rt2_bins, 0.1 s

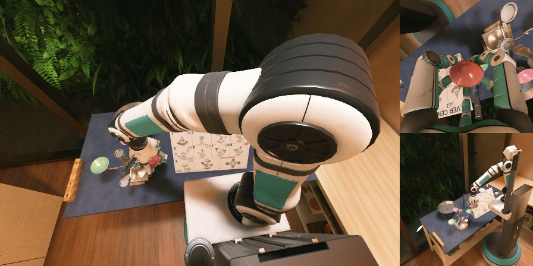R 277 342 291, 1 -1 -100, 100 9 1, 63, tips 0 -40 146, 38 -12 146, 23 32 146, -23 32 146, -38 -13 146. Base. Camera 9 179 896, 52 -8 -85, -14 -99 0

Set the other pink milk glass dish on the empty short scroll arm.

0 123 146 126 128 128 125 177 128 128 128 127 128 128 128 128 128 128 128 128 128 128 128 128 128 128
